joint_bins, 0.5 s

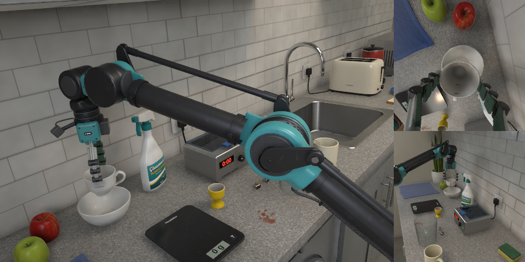R joints 69 52 73 0 90 -35, 504 -821 158, 0 0 -100, -56 -83 0, 84. Camera 817 -70 564, -62 -69 -37, -72 69 -8

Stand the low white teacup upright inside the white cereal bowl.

126 139 127 127 125 131 173
